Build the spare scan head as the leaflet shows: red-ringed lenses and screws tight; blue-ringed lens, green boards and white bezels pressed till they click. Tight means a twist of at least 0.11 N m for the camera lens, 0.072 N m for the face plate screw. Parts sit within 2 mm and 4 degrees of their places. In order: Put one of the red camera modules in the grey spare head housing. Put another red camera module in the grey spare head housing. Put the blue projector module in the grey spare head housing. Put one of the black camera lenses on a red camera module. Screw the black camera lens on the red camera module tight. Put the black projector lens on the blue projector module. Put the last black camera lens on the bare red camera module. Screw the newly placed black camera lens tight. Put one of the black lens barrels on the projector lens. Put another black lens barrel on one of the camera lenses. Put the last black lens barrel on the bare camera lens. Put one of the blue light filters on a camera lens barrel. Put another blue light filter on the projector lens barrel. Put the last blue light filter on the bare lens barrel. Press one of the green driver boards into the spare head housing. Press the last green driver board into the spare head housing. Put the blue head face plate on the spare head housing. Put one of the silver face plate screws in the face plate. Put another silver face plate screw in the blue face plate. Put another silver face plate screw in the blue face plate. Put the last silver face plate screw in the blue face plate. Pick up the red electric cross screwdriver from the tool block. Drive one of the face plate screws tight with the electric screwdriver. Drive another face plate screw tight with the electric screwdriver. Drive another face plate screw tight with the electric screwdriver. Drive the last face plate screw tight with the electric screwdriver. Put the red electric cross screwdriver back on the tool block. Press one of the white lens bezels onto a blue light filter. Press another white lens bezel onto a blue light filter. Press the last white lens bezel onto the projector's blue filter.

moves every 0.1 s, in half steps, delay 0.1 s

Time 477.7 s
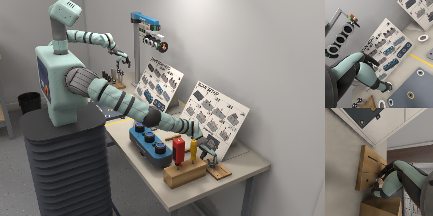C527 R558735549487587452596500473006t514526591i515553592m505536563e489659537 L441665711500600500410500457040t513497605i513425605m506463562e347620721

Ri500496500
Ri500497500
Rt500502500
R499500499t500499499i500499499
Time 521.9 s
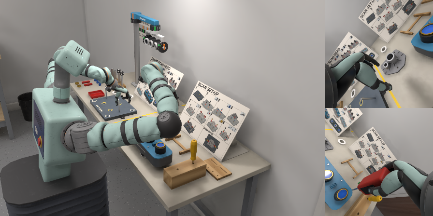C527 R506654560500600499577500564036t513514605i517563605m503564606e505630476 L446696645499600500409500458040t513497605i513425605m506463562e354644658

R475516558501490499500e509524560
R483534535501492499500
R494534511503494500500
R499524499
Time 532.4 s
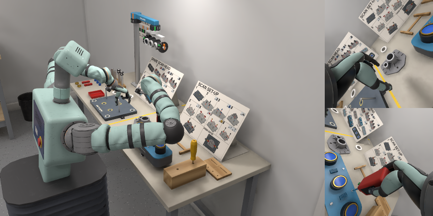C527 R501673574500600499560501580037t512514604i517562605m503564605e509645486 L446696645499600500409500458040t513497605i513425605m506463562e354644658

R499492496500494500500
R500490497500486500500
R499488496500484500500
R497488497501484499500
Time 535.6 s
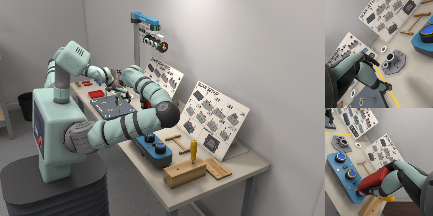C527 R485660561499600496571503571036t511514605i517563606m503564605e504626481 L446696645499600500409500458040t513497605i513425605m506463562e354644658

hold
hold
R497496508503500500500
R498496518
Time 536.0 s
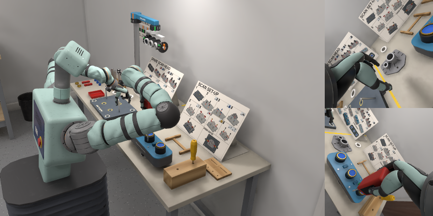C527 R485660561499600496571504571036t512514605i517563606m503564605e504626480 L446696645499600500409500458040t513497605i513425605m506463562e354644658

R499496520503500497500
R498496515
R498496507
hold
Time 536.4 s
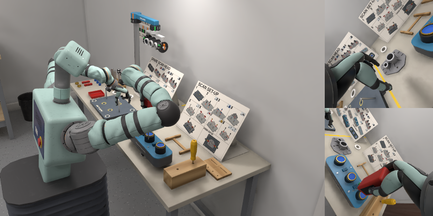C527 R485660565500600498571502571036t512514605i517563606m503563605e505626484 L446696645499600500409500458040t513497605i513425605m506463562e354644658

hold
R497504497
R497516497
R497528497
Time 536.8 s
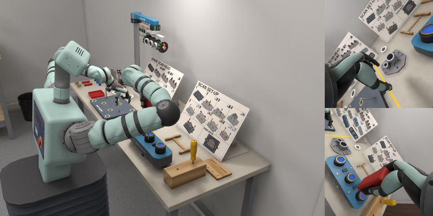C527 R485661566500600498571501571036t512514605i517563606m503563605e505627485 L446696645499600500409500458040t513497605i513425605m506463562e354644658

R497536497
R497528497
R497516497
hold
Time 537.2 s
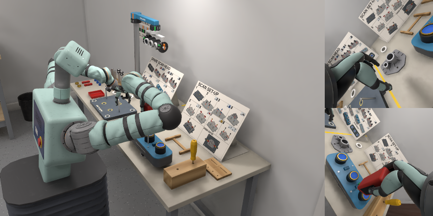C527 R485669566500600498571501571036t512514605i517563606m503563605e506631485 L446696645499600500409500458040t513497605i513425605m506463562e354644658

R499498499
hold
hold
R499498496
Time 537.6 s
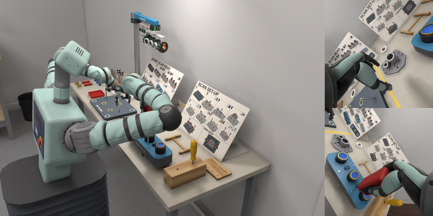C527 R485670566500600498571501571036t512514605i517563606m503563605e506632485 L446696645499600500409500458040t513497605i513425605m506463562e354644658

R499500496
R499502499
R499504499
R497504497
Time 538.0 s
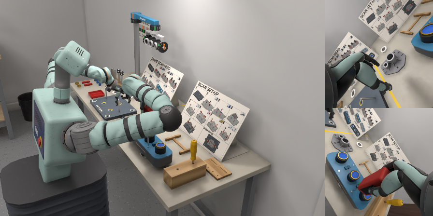C527 R485671566500600498571501571036t512514605i517563606m503563605e506632485 L446696645499600500409500458040t513497605i513425605m506463562e354644658

R497502497
hold
R500500497
hold
hold
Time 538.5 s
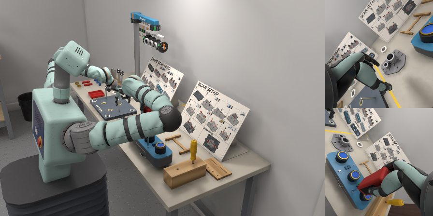C527 R485672566500600498571501571036t512514605i517563606m503563605e507633485 L446696645499600500409500458040t513497605i513425605m506463562e354644658

R499502496501502501500t503529491i499481495m501489497
Rt505542482i499472490m501484495
R500504497500502500500t506546478i500469488m501482494
R500506497t506546477i501468487
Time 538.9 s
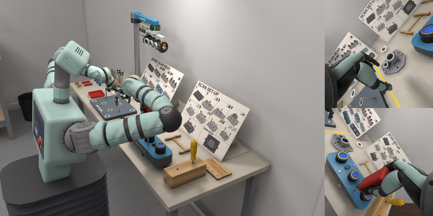C527 R485672566499600499571501570036t513515604i516563605m503563605e507633485 L446696645499600500409500458040t513497605i513425605m506463562e354644658

R499506499500502500500t505546477m501482494
R499506501500504500500
R497506500
R497506497500502500500e504514504
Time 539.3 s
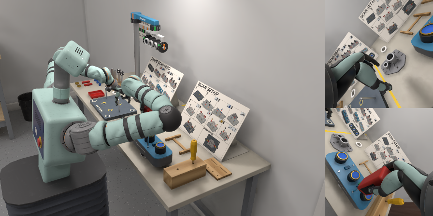C527 R485672566500600499573501569035t513515604i519562605m504563605e506632486 L446696645499600500409500458040t513497605i513425605m506463562e354644658

R497506494500502500500e504514502
R499506493500502500500e500502500
R499506493500502500500e502502496
R499506493500502500500
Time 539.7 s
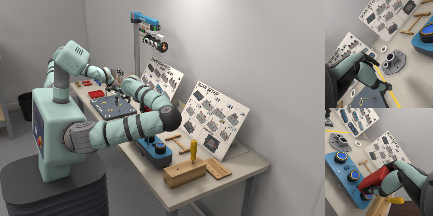C527 R484672566500600499574501568035t512515604i519562605m504563605e507633486 L446696645499600500409500458040t513497605i513425605m506463562e354644658

R500506494500502500500
R502506496499502501500
R503506497499504501500
hold
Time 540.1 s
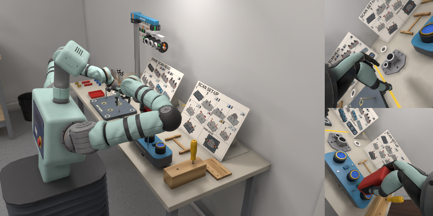C527 R485672565500600499575501566035t512515604i519562605m504563605e506632486 L446696645499600500409500458040t513497605i513425605m506463562e354644658

R501506499500502500500
R500506500500502500500
R500504500500502500500
R499504501500502500500t508547477
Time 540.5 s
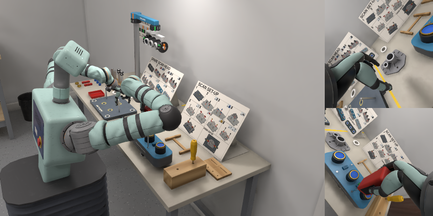C527 R485673566500600499576501565035t512515604i519562605m504563605e506632487 L446696645499600500409500458040t513497605i513425605m506463562e354644658

R497506500500502500500
R496504498500502500500
R496504496500502500500
R496506496501502499500
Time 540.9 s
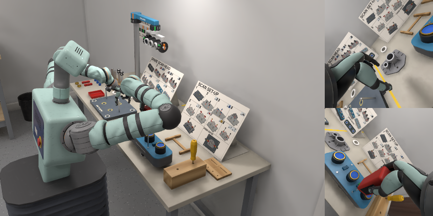C527 R485673566499600499577501564035t514515605i519562605m504563605e506631488 L446696645499600500409500458040t513497605i513425605m506463562e354644658

R497506494500504500500
hold
R500504494500502500500
R502504493
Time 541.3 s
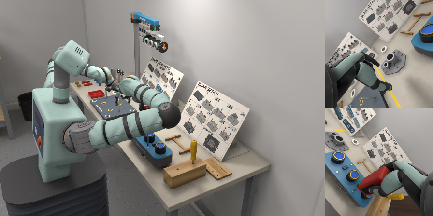C527 R484673566499600499578501562035t514515605i519562605m504563605e506631488 L446696645499600500409500458040t513497605i513425605m506463562e354644658

R502506493500502500500
hold
R500504497500502500500
R501506499500504500500
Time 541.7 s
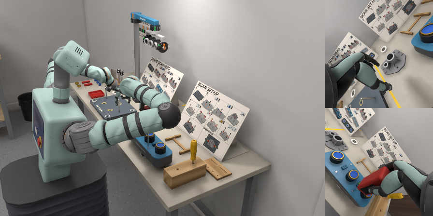C527 R485673565500600499579501561035t514515605i519562605m504563605e506630487 L446696645499600500409500458040t513497605i513425605m506463562e354644658

R503504500
R501504499500502500500
R499504499
R497504497500504500500
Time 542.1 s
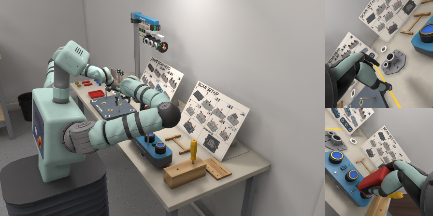C527 R485673566500600499580501560035t512515604i520562605m504563605e506630488 L446696645499600500409500458040t513497605i513425605m506463562e354644658

R497504497
R499504499500504500500t513547477i497469487m499480493
hold
R500504497500504500500t520547476
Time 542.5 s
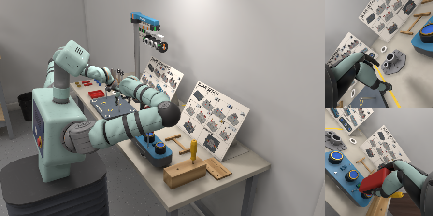C527 R485673566500600499581501559034t503515603i520560605m505565606e506630489 L446696645499600500409500458040t513497605i513425605m506463562e354644658

R500496497500500500500t523547476i499472489m499479493
hold
Rt525548475
hold
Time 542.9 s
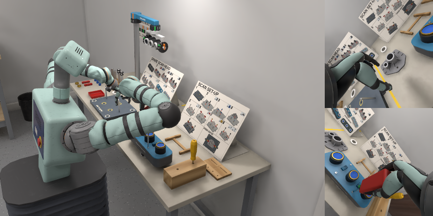C527 R485673566500600500580500560035t501515603i516560605m505564605e506630488 L446696645499600500409500458040t513497605i513425605m506463562e354644658

R500496497
R500496497499498501500t525545479i501475491m498482494
R500496494500478500500t526539485i500480494m498484496
R499496493500462500500t523531491i499485496m498487497
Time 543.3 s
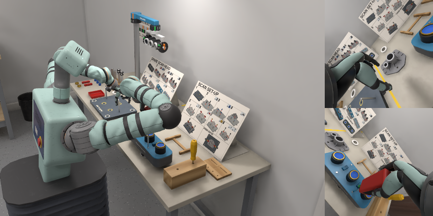C527 R485673566500600500576500565035t504514604i518560605m505564605e506631487 L446696645499600500409500458040t513497605i513425605m506463562e354644658

R499498493500462500500t516523494i498489497m498490497
R497498494500472500500t511519496i499490498m499492498
Rt508516497i500491498m500493498
R497498497500500500500t506514498
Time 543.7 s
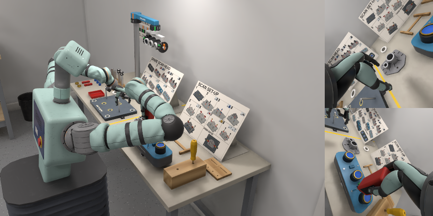C527 R485673565500600500556500583037t514514604i517563606m503564606e508639481 L446696645499600500409500458040t513497605i513425605m506463562e354644658

Rt505513498i500492498m500494498
Rt504513498i500493499m500495499
Rt504518497i500491499m500494499
Rt505525494i500486497m500492498
R499496499500504500500t505526493i500485496m500491497
R499494499500510500500i499484496
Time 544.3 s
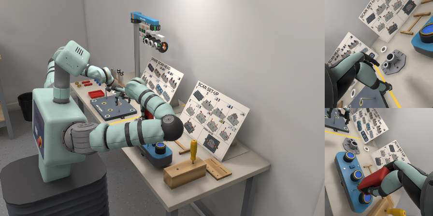C527 R485673565500600500556500583037t513514605i517563606m503564605e508639481 L446696645499600500409500458040t513497605i513425605m506463562e354644658

Rt505525494
R500492497500498500500m500490498
R500490497500488500500
R500490497500484500500
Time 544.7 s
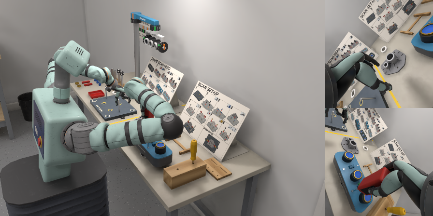C527 R485673565500600499558500582037t512513605i517562605m503563605e508638481 L446696645499600500409500458040t513497605i513425605m506463562e354644658

R499488496500484500500
R497486497500484500500
R497486497500486500500t501526493m500492497
R497490497500492500500
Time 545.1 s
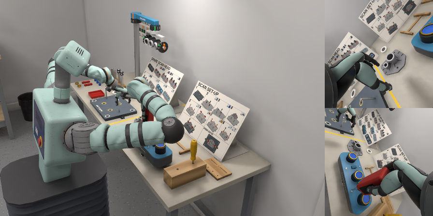C527 R485672565500600499547501588036t517513605i516562605m503562606e508641479 L446696645499600500409500458040t513497605i513425605m506463562e354644658

R499490499
Rt498525494m501493498
hold
hold
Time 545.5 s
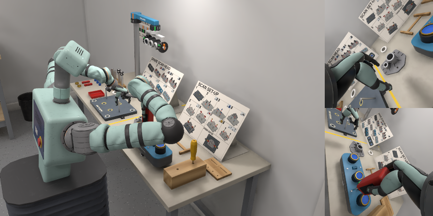C527 R485670565500600499544501590036t517514605i516562605m502562605e508641479 L446696645499600500409500458040t513497605i513425605m506463562e354644658

R497474500
R495450507500504500500t498525494e498476515
R486434529500522500500
R475428556500540500500
